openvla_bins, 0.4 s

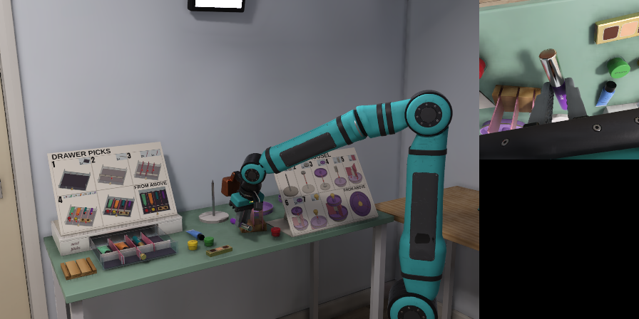R 6 220 1618, -19 85 49, -82 14 -56, 18. Base. Camera 618, -2 -98 -20

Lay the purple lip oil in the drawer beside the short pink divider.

58 121 126 128 135 131 35 128 128 128
